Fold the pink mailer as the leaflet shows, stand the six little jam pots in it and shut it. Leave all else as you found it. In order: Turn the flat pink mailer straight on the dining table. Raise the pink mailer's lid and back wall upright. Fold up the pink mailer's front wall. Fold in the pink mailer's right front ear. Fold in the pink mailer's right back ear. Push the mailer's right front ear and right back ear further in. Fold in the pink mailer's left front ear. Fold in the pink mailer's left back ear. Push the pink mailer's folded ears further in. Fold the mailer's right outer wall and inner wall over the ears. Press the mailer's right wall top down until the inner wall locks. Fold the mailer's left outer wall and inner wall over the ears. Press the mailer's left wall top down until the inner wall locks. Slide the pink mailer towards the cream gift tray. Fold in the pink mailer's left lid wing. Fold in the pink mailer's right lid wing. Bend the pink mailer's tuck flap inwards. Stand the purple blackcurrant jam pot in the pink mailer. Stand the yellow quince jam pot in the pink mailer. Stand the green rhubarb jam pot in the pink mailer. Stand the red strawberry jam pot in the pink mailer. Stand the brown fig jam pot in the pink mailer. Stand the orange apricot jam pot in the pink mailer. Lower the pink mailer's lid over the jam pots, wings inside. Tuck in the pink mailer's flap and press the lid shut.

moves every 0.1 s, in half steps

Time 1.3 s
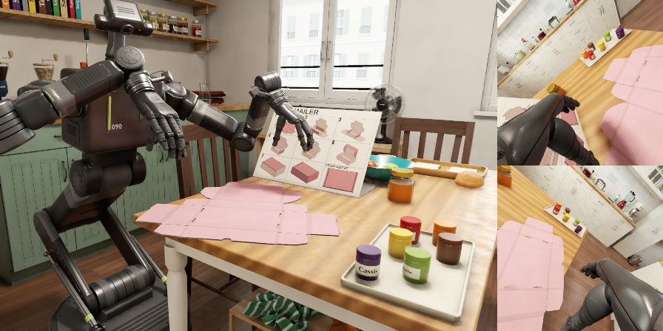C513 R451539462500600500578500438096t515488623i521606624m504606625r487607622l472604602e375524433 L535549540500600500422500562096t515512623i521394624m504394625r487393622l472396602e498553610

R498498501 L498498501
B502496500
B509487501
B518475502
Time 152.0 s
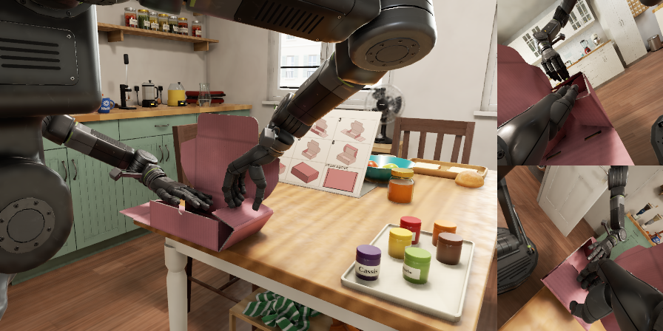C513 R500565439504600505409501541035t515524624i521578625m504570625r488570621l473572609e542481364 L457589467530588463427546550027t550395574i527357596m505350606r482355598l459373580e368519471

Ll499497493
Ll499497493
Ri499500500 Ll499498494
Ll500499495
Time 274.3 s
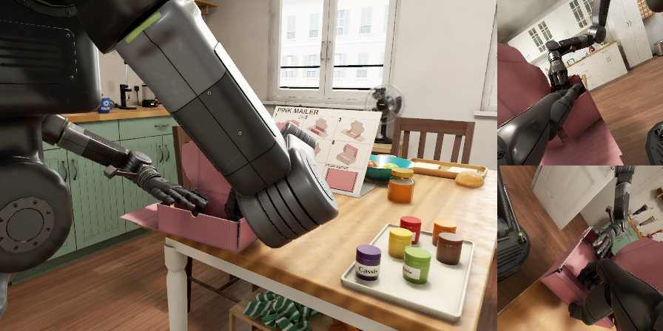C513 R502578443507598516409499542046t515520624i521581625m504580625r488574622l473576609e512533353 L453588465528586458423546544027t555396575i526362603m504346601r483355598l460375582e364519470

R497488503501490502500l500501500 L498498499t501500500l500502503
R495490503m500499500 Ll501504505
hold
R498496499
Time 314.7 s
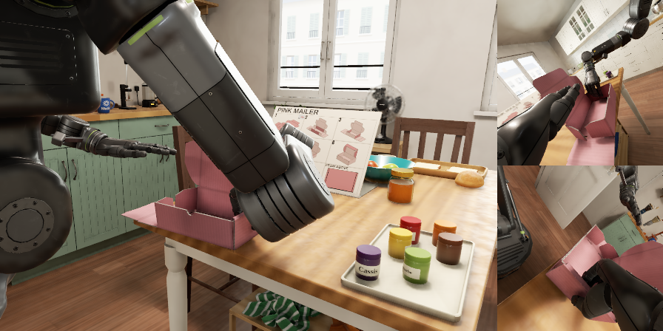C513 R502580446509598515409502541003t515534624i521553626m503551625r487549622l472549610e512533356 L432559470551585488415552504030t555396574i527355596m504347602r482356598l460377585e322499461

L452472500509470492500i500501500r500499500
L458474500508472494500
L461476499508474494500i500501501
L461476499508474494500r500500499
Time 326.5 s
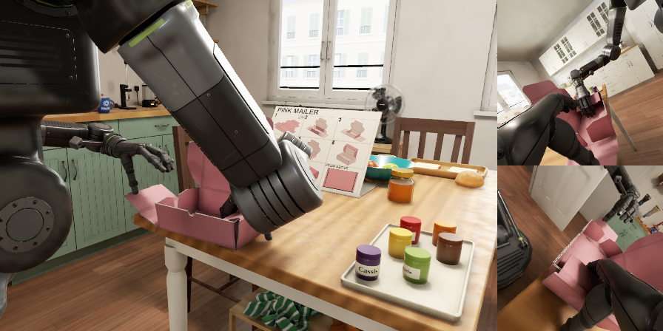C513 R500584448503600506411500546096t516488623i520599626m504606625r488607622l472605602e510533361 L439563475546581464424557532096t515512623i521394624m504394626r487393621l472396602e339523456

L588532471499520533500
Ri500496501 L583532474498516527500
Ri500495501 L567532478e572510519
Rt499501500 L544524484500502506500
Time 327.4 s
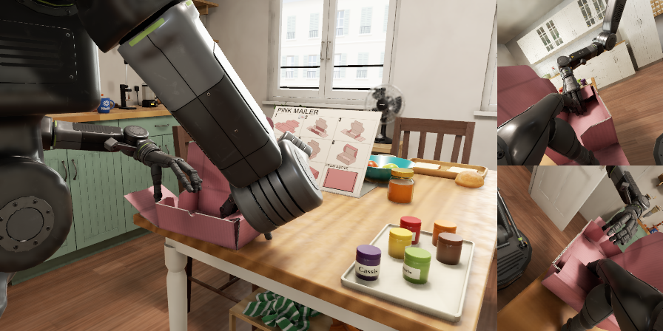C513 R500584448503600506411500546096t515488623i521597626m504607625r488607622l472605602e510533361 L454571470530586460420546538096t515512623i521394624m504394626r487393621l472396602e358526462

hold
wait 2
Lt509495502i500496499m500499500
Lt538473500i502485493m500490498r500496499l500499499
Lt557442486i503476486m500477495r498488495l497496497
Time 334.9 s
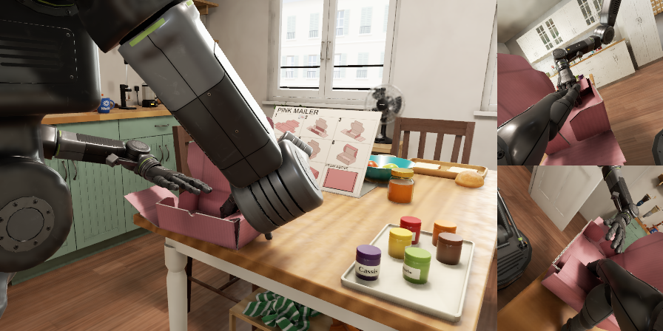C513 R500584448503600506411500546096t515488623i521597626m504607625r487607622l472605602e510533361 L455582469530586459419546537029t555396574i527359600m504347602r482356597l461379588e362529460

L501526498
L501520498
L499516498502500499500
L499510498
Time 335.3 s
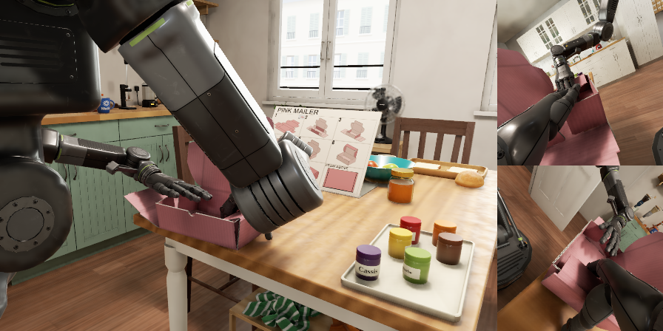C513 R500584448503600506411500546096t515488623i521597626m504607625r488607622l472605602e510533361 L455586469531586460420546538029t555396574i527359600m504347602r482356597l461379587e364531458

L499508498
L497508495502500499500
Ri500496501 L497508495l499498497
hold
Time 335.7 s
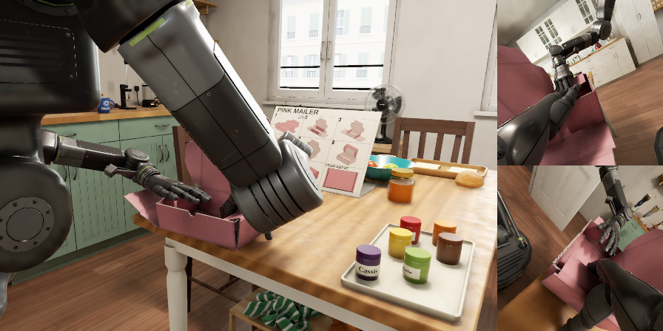C513 R500584448503600506411500546096t515488623i521597626m504607625r488607622l472605602e510533361 L454587469532587462420546538029t555396574i527359600m504347602r482356597l461378587e363531457

Lt499499500
Ri500495501 Ll499498496
Lt499500500i500497496l499498496
Ri501496501 Lt500500501l499498496
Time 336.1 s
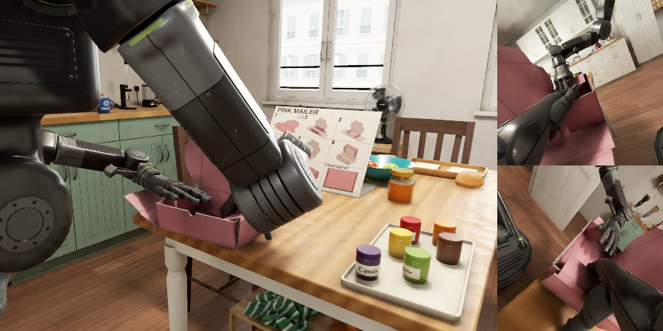C513 R500584448503600506411500546096t515488623i520596626m504607625r488607622l472605602e510533361 L454587469532587462420546538028t555396574i527359600m504347602r482356597l460378587e363531457

Ll499498495
Ri501497501 Ll499498495
Ri501498500 Ll499497494
Ll499497493
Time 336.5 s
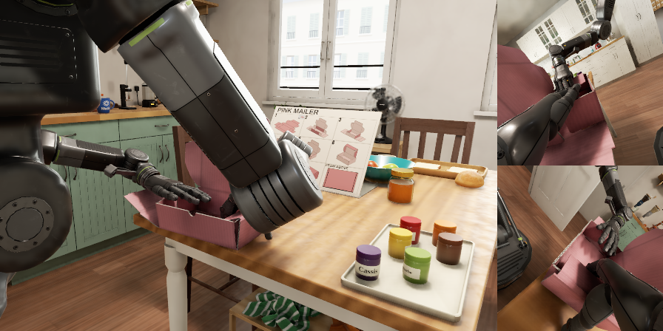C513 R500584448503600506412500547096t515488623i521597626m504607625r487607622l472605602e510533361 L454587469532587462420546538029t556396574i526359600m504347602r482356597l460376585e363531457

Ri500499500 Ll499497493
Ri500497501 Ll500498494
Rt501500500i500496501 Ll500499497
Ri500497501 Ll501500500
Ri500498500 Ll500501502
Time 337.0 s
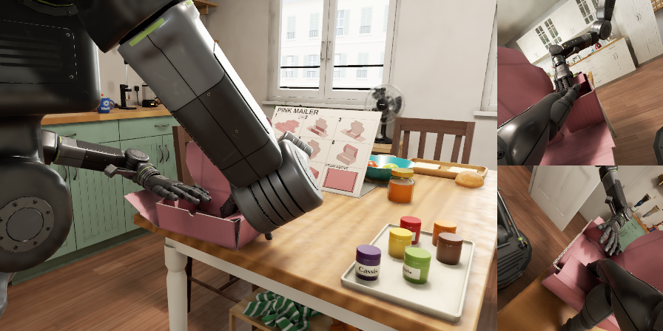C513 R500584448503600506411500547096t515488623i521597627m504607625r488607622l472605602e510533361 L454587469532587462420546538028t556396574i526359600m504347602r482356597l460374578e363531457

Ll500501503
Ri500499500 Ll500501503
Ri500497501
Ll500501502
Ll500501502
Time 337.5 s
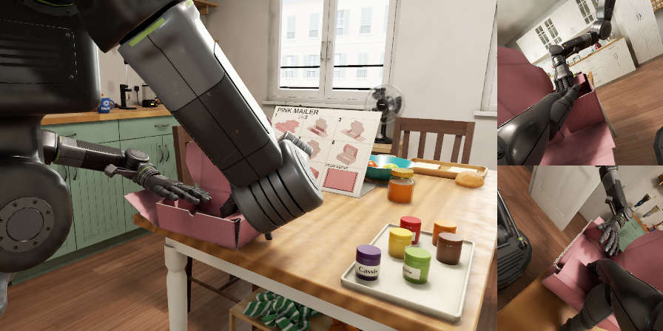C513 R500584448503600506411500546096t516488623i520597626m504607625r488607622l472605602e510533361 L454587469532587462420546538029t555396575i526359600m504347602r482356597l460375582e363531457

Ri501499500 Ll500501502
Ll501502503
Ll500500501
Rt499500500i501498501 Ll500501501
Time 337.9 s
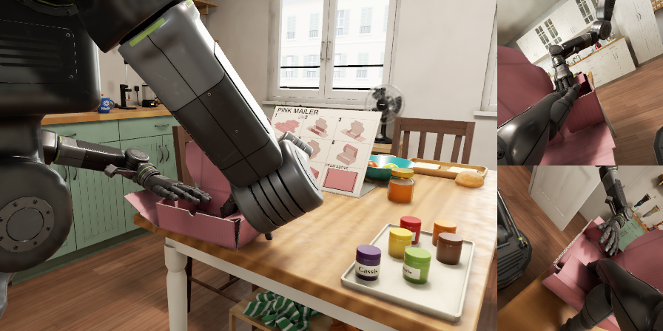C513 R500584448503600506411500547096t516488623i521598626m504607625r488607622l472605602e510533361 L454587469532587462420546538029t555396575i526359600m504347602r482356597l460376583e363531457

Ll500501501
Ri500499500 Lt500500499
Ll500501501
Ri500500499
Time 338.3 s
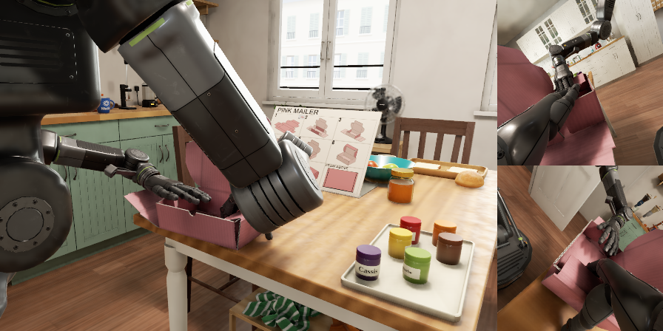C513 R500584448503600506411500547096t515488623i521598626m504607625r488607622l472605602e510533361 L454587469532587462420546538028t555396574i526359600m504347602r482356597l460377585e363531457

Rt501500500i500499500 Lt499500500
Ri500499500 Lt500500501
Lt501500501
Ri500498501 Lt500500501
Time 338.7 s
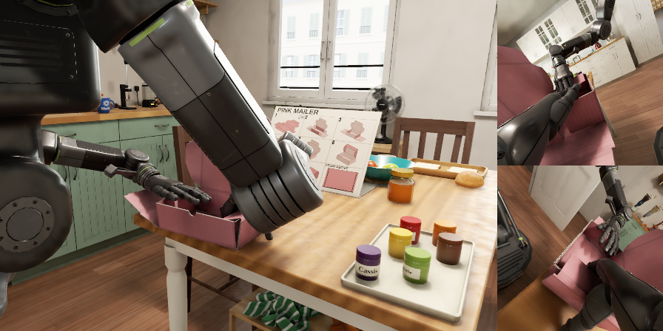C513 R500584448503600506411500546096t515488623i521598626m504607625r488607622l472605602e510533361 L454587469532587462420546538028t556396574i526359600m504347602r482356597l460378585e363531457

Ri500497501 Lt501500500
Rm500499500 L501502498t502501500
Rt500501500i500496501
R501500498i500495501 Lt500500501
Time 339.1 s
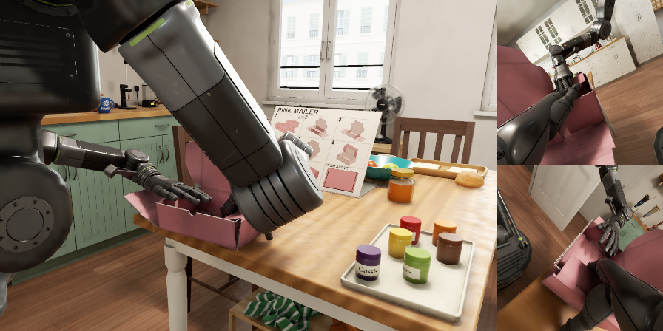C513 R500584448503600506411500546096t516488623i521598626m504606625r488607622l472605602e510533361 L454587469532587462420546538029t557397574i526359600m504347602r482356597l460378585e363531457

R495488494506496500500
R489474488515492500500t500502500i500496501
R484460483520488504500t500504500i501499500 Lt500500501
R484456483522486509500t499500500i501503499 Lt499500500
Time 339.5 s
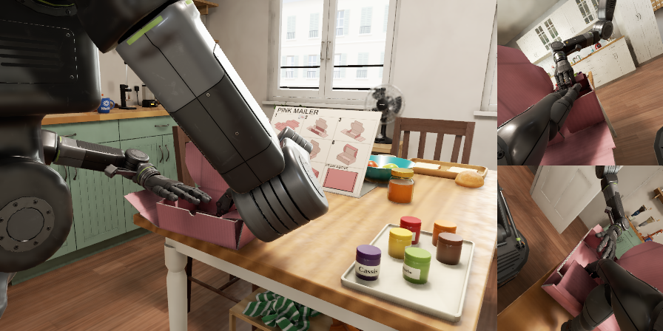C513 R498579446501599516409495541094t516491623i521594627m504606625r488607622l472605602e510533357 L454587469532587462420546538029t557397575i526359600m504347602r482356597l460378585e363531457

R490458485522488517500t499499501i500509498 Lt499500500
R493464488522490525500i500510498 Lt497499500
R499466489522492531500t501500500i500508498 Lt499499500l499500501
R499468489521494533500t501501500 Lt499499500
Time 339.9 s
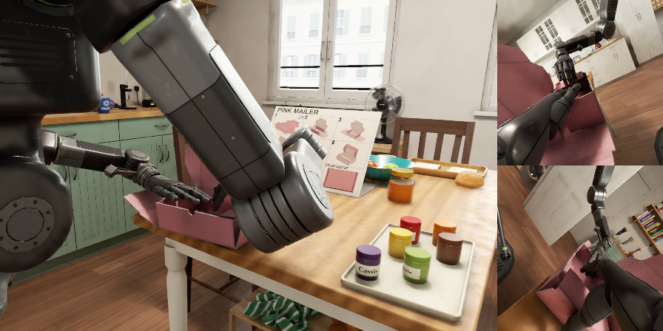C513 R496572444484594530409474533096t515489623i521605624m504606625r488607622l472605602e511534351 L454587469532587462420546538029t556396574i526359600m504347602r482356597l460377585e363531457

R501470490520494533500 Lt501500500
R501470490520494533500t500501500 Ll500502502
R502480494514496523500 Lt499500500l500500499
R499490498507498512500t500502500 Ll501502502
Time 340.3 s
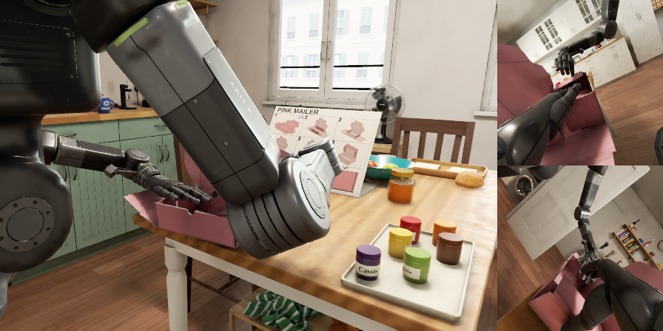C513 R496567443466585539415454526096t515488623i521606624m504606625r488607622l472605602e509536349 L454587469532587462420546538028t555396574i526358600m504347602r482356597l460378586e363531457

R498496499 Ll500499498
R498498499t500503500 Ll500499498
Ll500498498
Ll500499500
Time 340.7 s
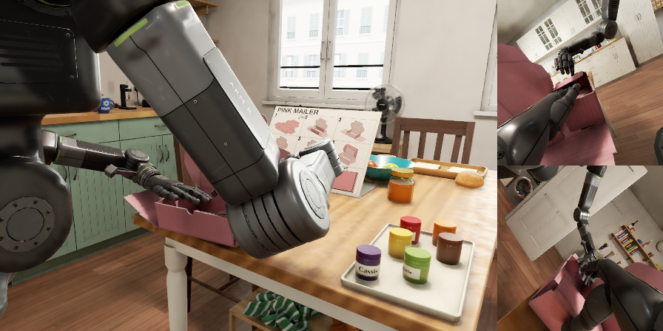C513 R496567443465585539415454526096t515491623i521606624m504606625r488607622l472605602e509536349 L454587469532587462420546538028t555396574i526358600m504347602r482356597l460377584e363531457

Lt499500500
Ll500500499
Ll500501500
Ll500499499
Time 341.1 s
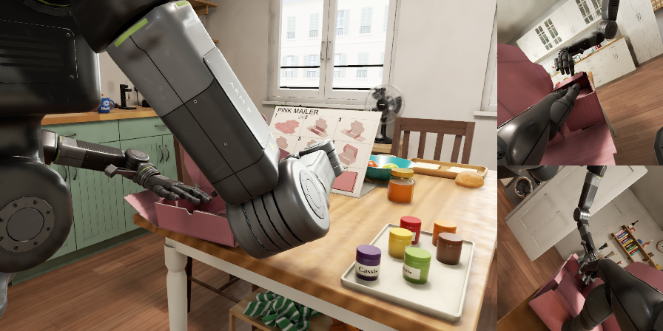C513 R496567443465585539415454526096t515491622i521606624m504606625r488607622l472605602e509536349 L454587469532587462420546538028t553396574i526358599m504347602r482356597l460378587e363531457

Ll500499498
Lt501500501
Ll499498497
Ll499500499
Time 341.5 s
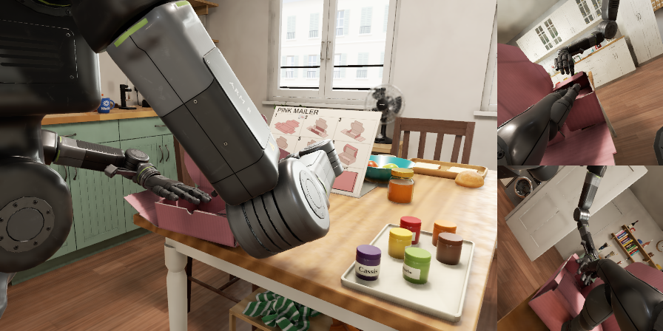C513 R496567443465585539415454526096t515491622i521606624m504606625r488607622l472605602e509536349 L454587469532587462420546538029t555396575i526358599m504347602r482356597l460376583e363531457

Lt501501500
Lt502501500
Rt501501501 Lt502501500
Lt501500500l501502502
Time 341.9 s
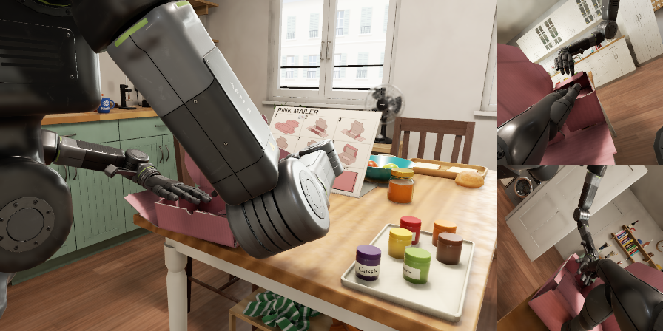C513 R496567443465585539415454526096t516490623i521606624m504606625r488607622l472605602e509536349 L454587469532587462420546538029t556396574i526358599m504347602r482356597l460377584e363531457

hold
hold
Rt500503500 Ll500499500
Rt500502500 Lt500500501
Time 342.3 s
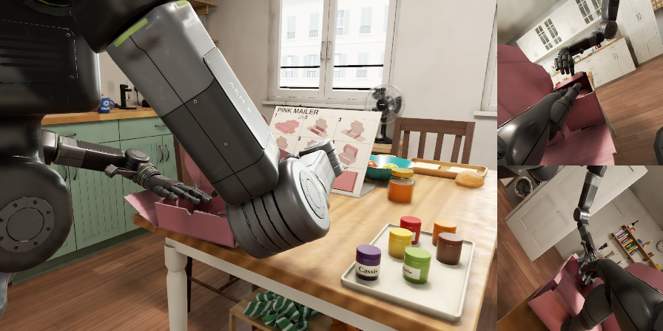C513 R496567443465585539415454526096t516491623i521606624m504606625r488607622l472605602e509536349 L454587469532587462420546538029t557396574i526358599m504347602r482356597l460378585e363531457

hold
Rt499502501 Lt499500500
hold
Lt499500500
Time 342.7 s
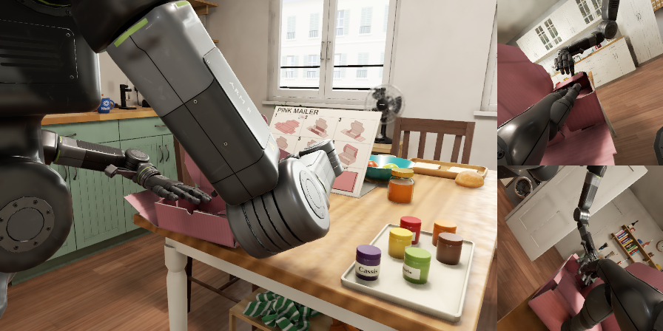C513 R496567443465585539415454526096t516491623i521606624m504606625r488607622l472605602e509536349 L454587469532587462420546538029t556396574i526358599m504347602r482356597l460377585e363531457

Ll499500500
Rt499501500 Lt499500501
hold
hold
hold
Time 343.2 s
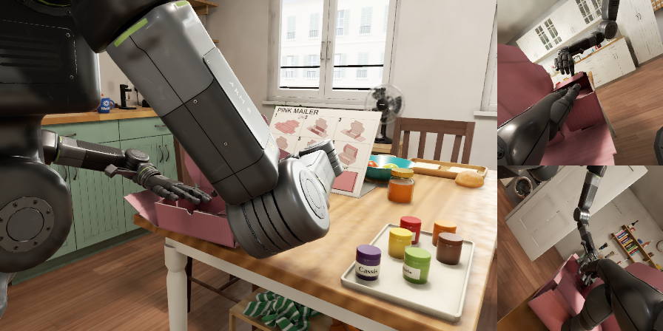C513 R496567443465585539415454526096t515491623i521606624m504606625r488607622l472605602e509536349 L454587469532587462420546538029t555396575i526358599m504347602r482356597l460377585e363531457

hold
hold
Rt500501500 Lt501500500l501500500
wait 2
Lt500500499
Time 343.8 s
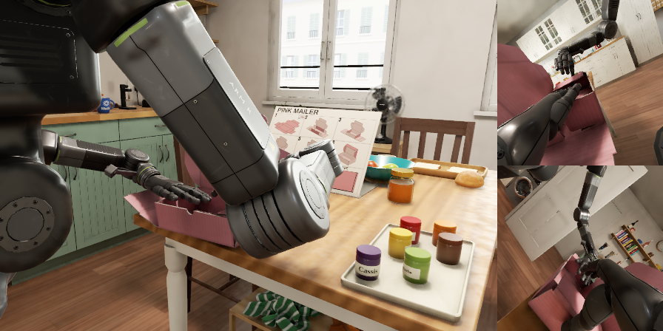C513 R496567443465585539415454526096t516491623i521606624m504606625r488607622l472605602e509536349 L454587469532587462420546538029t556396574i526358599m504347602r482356597l461377585e363531457

hold
hold
Rt499502500 Lt499500501
hold
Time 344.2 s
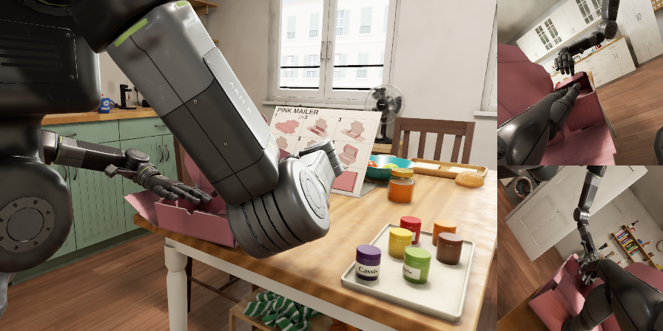C513 R496567443465585539415454526096t516491623i521606624m504606625r488607622l472605602e509536349 L454587469532587462420546538029t556396574i526358599m504347602r482356597l461377585e363531457

Rt499501500 Ll499500501
hold
hold
Li500497497l500501502
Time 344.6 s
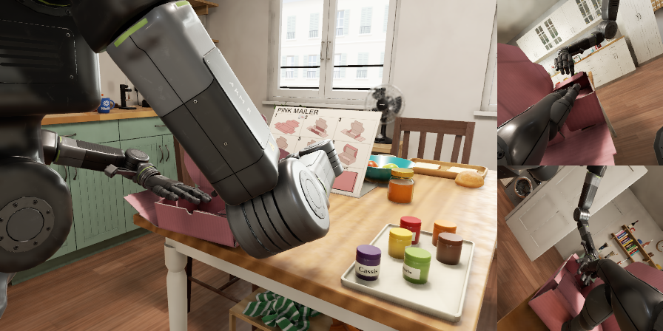C513 R495567443465585539415454526096t515491623i521606624m504606625r488607622l472605602e509536349 L454587469532587462420546538029t555396574i526358599m504347602r482356597l460377585e363531457

Lt501500500l500502502
Ll501503503
Ll500498498
Lt500501500
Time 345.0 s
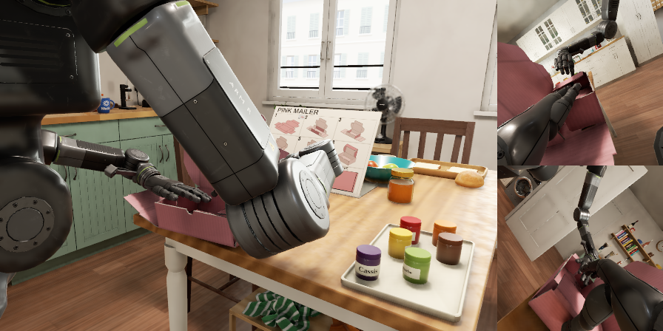C513 R495567443465585539415454526096t515491623i521606624m504606625r488607622l472605602e509536349 L454587469532587462420546538030t557396574i527355596m504347602r482356597l461379588e363531457

Rt500501500 Li500501500l499496495
Lt500500501l500498497
Lt502501501i500501501
Ll499498497
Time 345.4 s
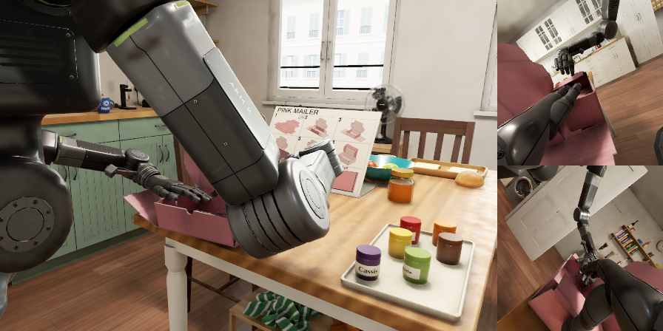C513 R495567443465585539415454526096t515491622i521606624m504606625r488607622l472605602e509536349 L454587469532587462420546538030t557397574i526356597m504347602r482356597l461378587e363531457

Lt498499500l499498496
Rt500501501 Lt498499500l499498496
Lt498499500l499498495
Lt498500500l499498495
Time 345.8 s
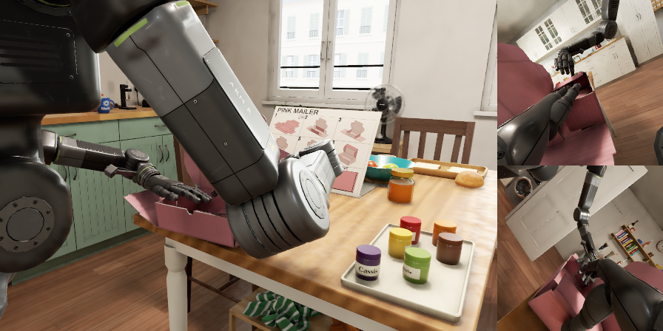C513 R495567443465585539415454526096t515490623i521606624m504606625r488607622l472605602e509536349 L454587469532587462420546538029t556396574i526357597m504347602r482356597l460378586e363531457

Ll499498495
Rt500502500 Ll500498494
Lt498499501l500497494
Lt500500501l500498495
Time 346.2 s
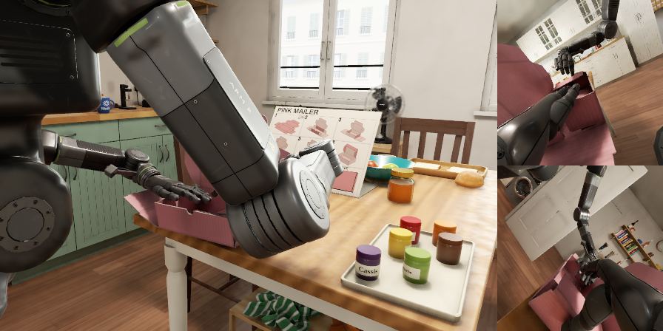C513 R496567443465585539415454526096t516491623i521606624m504606625r488607622l472605602e509536349 L454587469532587462420546538029t554396574i526357597m504347602r482356597l460375581e363531457

Lt499499501l499499496
Lt501501500
Lt501501500l499500500
Lt497499500l500500502
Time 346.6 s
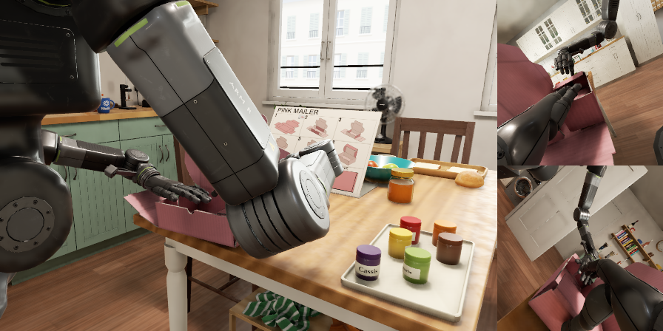C513 R496567443465585539415454526096t516491623i521606624m504606625r488607622l472605602e509536349 L454587469532587462420546538030t557397575i526357597m504347602r482356597l459374578e363531457

Lt499499500
Lt498499500l501501502
Ll501501502
Lt501500500l501501503
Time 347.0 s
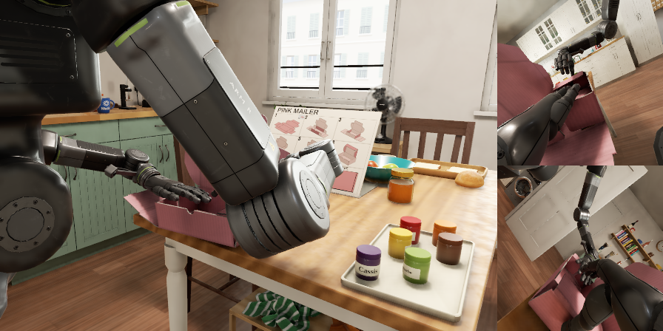C513 R496567443465585539415454526096t516491623i521606624m504606625r488607622l472605602e509536349 L454587469532587462420546538029t554395574i526357597m504347602r482356597l460375581e363531457

Lt502501500l500501503
hold
Lt501500500l500502502
Lt499499500l500502503
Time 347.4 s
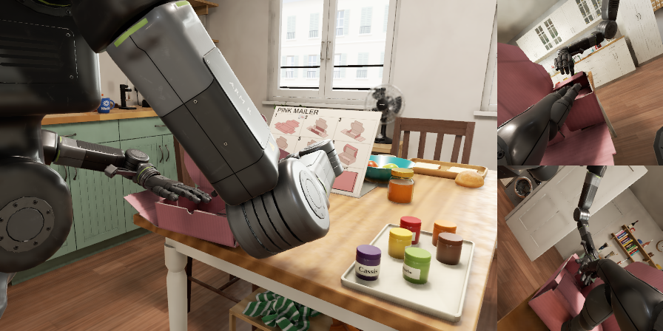C513 R496567443465585539415454526096t516491623i521606624m504606625r488607622l472605602e509536349 L454587469532587462420546538030t556396574i526357597m504347602r482356597l460377584e363531457

Ll500502503
Lt501500500
Ll500501501
Lt499500500l500500499
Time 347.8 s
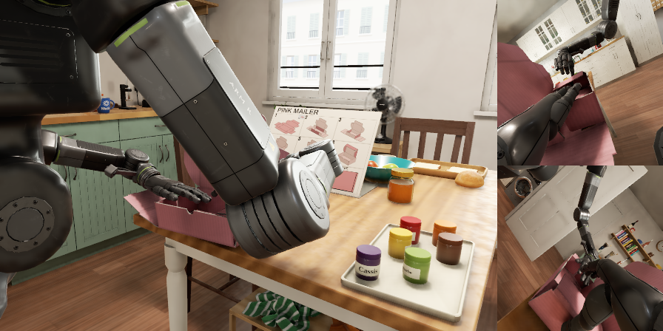C513 R495567443465585539415454526096t516491623i521606624m504606625r488607622l472605602e509536349 L454587469532587462420546538030t557396574i526357597m504347602r482356597l460378586e363531457

Ll500499498
Ll500500499
Ll500501501
Lt499500501l500501501
hold
